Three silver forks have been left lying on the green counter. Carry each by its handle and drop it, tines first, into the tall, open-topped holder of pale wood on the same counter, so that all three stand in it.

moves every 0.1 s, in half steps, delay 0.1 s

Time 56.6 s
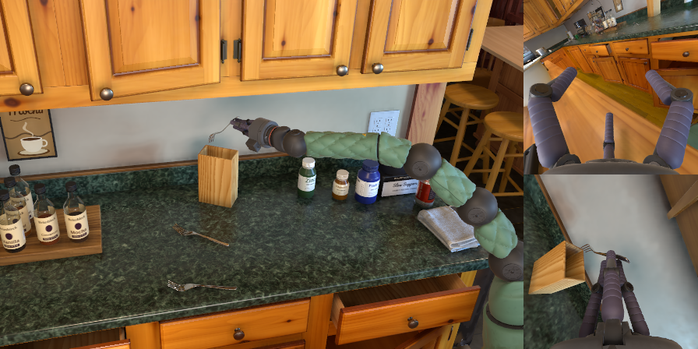C532 R492702644428512568491401508010e619689576 L683751419411507544543489589102e773684441

R488562512488500488500
R482574520485500484500
R478580523484500482500
R477582527482500481500
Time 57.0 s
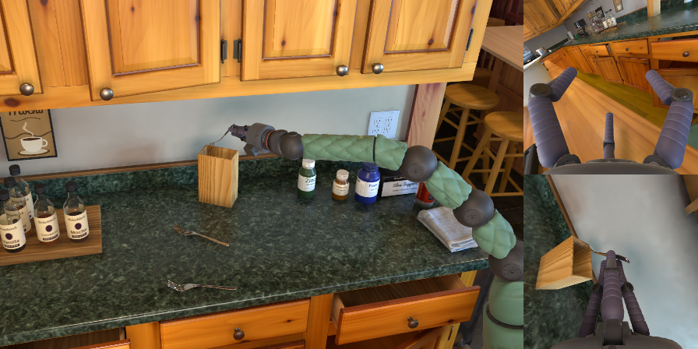C532 R490710646429520567486402514010e616692577 L683751419411507544543489589102e773684441

R478580525482498481500
R480574524483500484500
R483558519486500487500
R489542515491500491500
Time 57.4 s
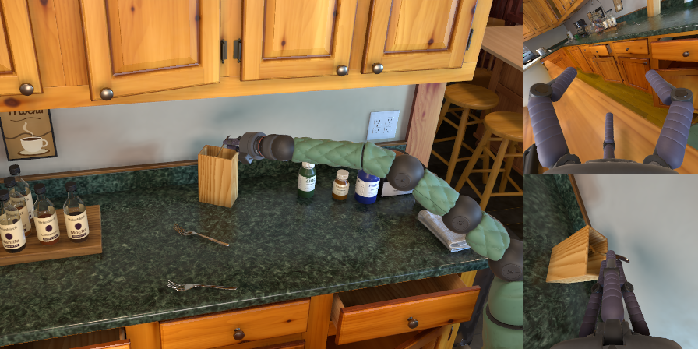C532 R486723650432534565475406523010e610702580 L683751419411507544543489589102e773684441

hold
hold
R504498502
hold
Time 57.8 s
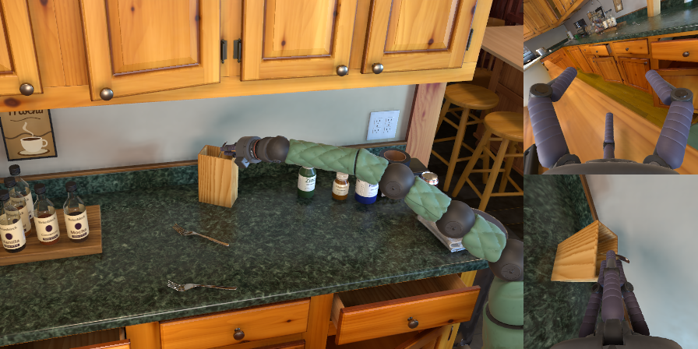C532 R484729652433539563472408527010e607708582 L683751419411507544543489589102e773684441

hold
hold
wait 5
R504496500498500499518
hold
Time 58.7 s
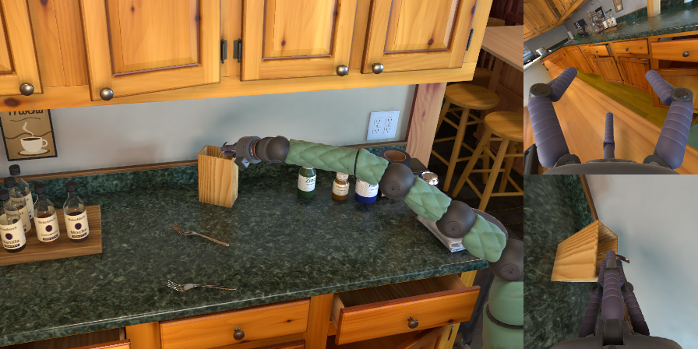C532 R484729652433539563472408527010e607709582 L683751419411507544543489589102e773684441

hold
hold
hold
hold
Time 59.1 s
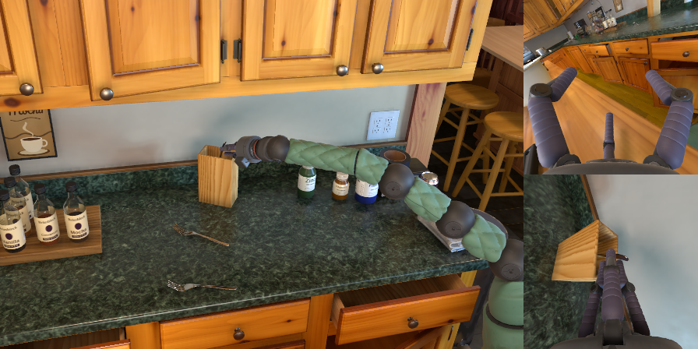C532 R484729651433540563471408527022e607709582 L683751419411507544543489589102e773684441

hold
hold
hold
hold
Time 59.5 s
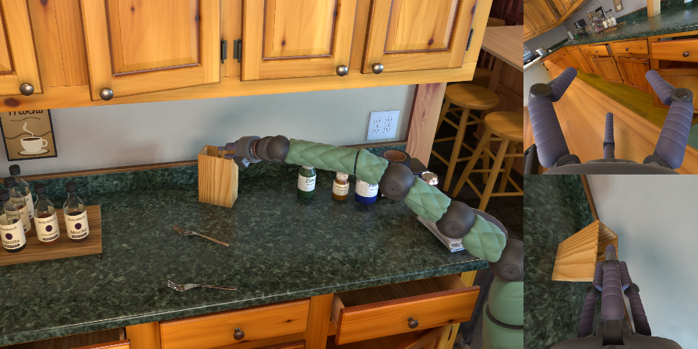C532 R484729651433540563471408527028e607709582 L683751419411507544543489589102e773684441

hold
hold
hold
hold
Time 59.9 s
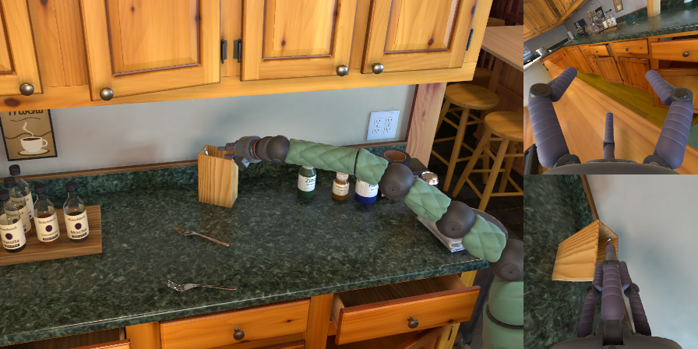C532 R484729651433540563471408527028e607709582 L683751419411507544543489589102e773684441

R512492488503496499512
R521486474504492495500
R530484454509482489500
R534486439514474480500
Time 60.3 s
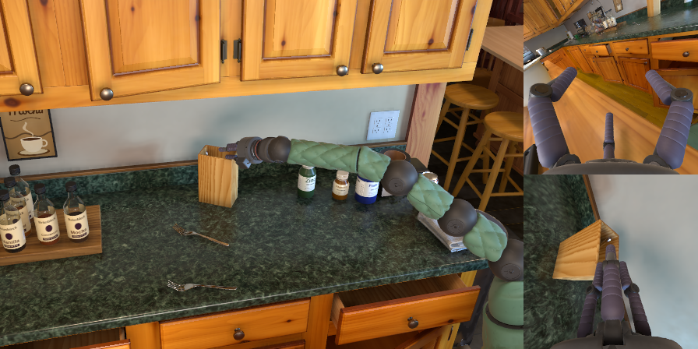C532 R485729649432540562469408525028e608705581 L683751419411507544543489589102e773684441

R530500430517468473500
R522512427517464468500
R512526424517464468500
R505536426519462469500
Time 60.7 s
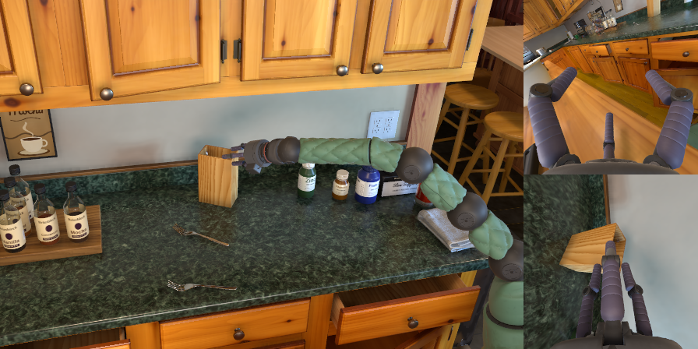C532 R489729638428545554453412510040e615693578 L684751419411507544543489589102e773684441

R499544425519462469500
R496552426519462469500
R492558426519464469500
R489564427519464469500
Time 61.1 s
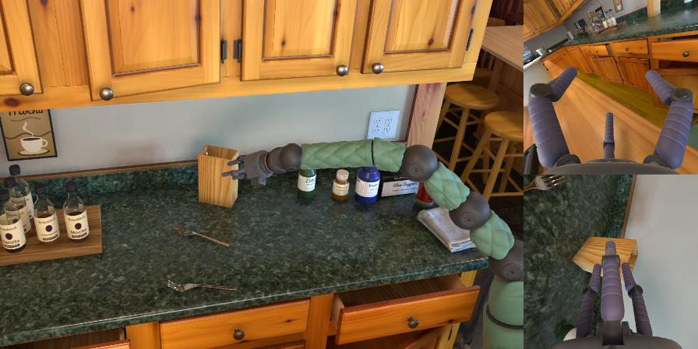C532 R489737626427552544439422490040e617690576 L683751419411507544543489589102e773684441

R486568430519464469500
R484570433519462469500
R482574437519462469500
R483574442519462469500
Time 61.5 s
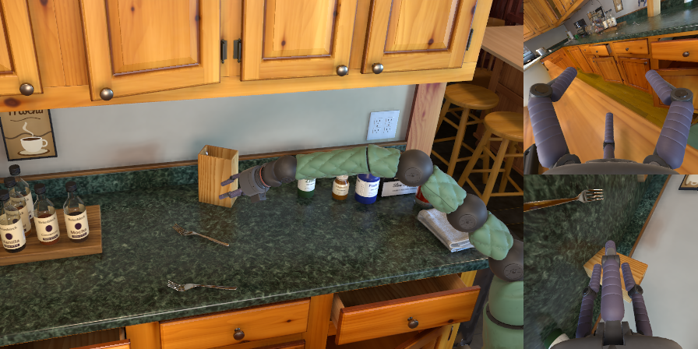C532 R486748615429561535430435470040e614693574 L683751419411507544543489589102e773683441

R484576444519462469500
R483574451519462469500
R484574458519462469500
R483574464518464471500
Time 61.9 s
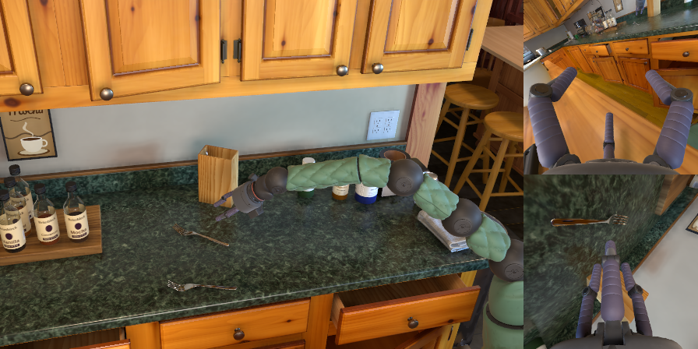C532 R483761606434569528429452449040e609699573 L683751419411507544543489589102e773683441

R487568475515470476500
R490556484510478483500
R494536493507488490500
R496520498
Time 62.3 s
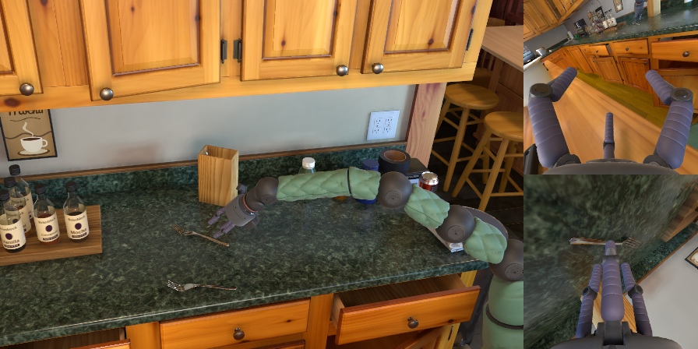C532 R480772602439576523433466434040e603709572 L683751419411507544543489589102e773683441

hold
hold
hold
hold
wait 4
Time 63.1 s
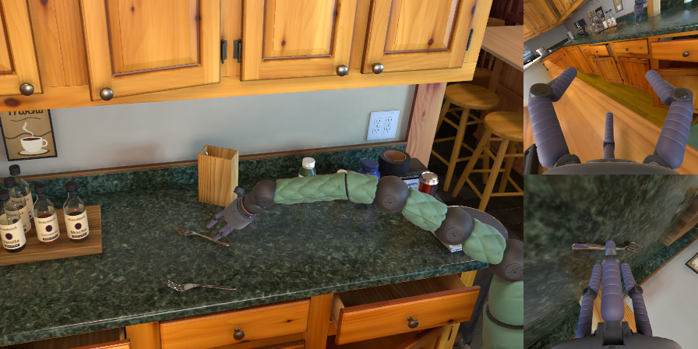C532 R480774602440576523433468433040e601713572 L683751419411507544543489589102e773683441

R494506504500498500500
R487518505
R486528507
R489532504500500500480
R496522505500500500500
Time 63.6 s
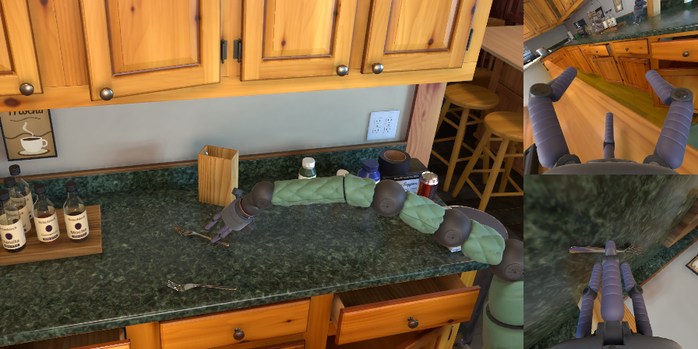C532 R478777603440577523433468433040e600717572 L683751419411507544543489589102e773683441

R499512502
R502504501
hold
hold
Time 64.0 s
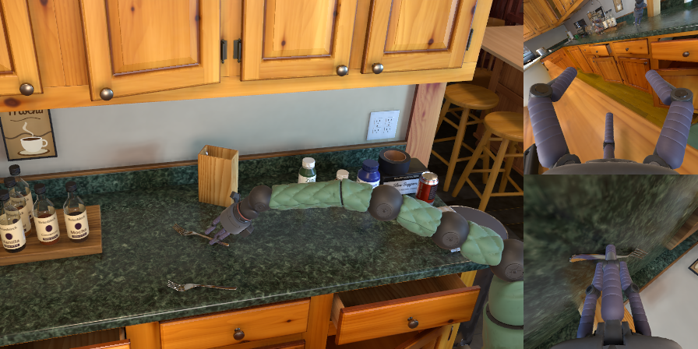C532 R477780603440577523433468433021e598720572 L684751419411507544543489589102e773683441

R504496500500500500480
hold
hold
hold
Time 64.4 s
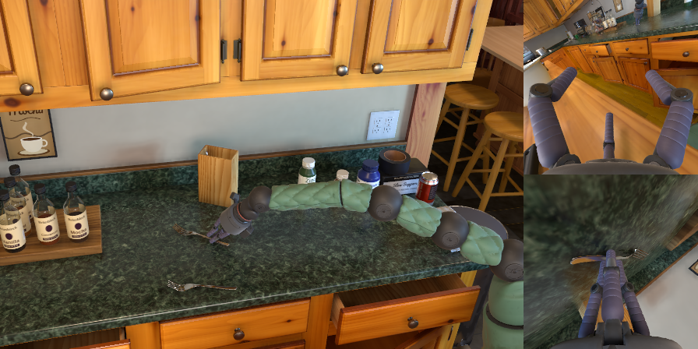C532 R477781603440577523433468433012e598720572 L683751419411507544543489589102e773683441

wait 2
R504482502497500501500
R503468503494504504500
R504442506483510508500
R506422507470516513500
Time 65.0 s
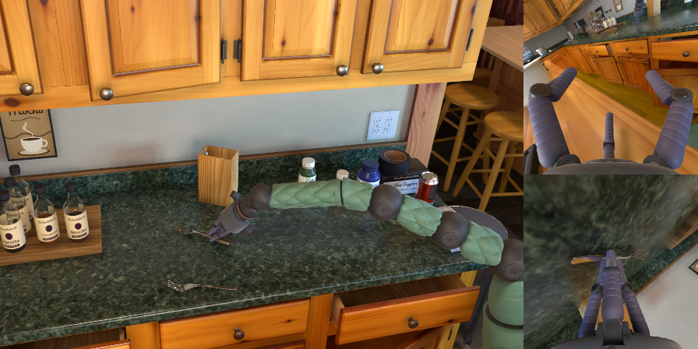C532 R477778603440577522433466434012e599720572 L683751419411507544543489589102e773683441

R507414508462520516500
R507416510458522516500
R508420512458522516500
R509424513457522518500
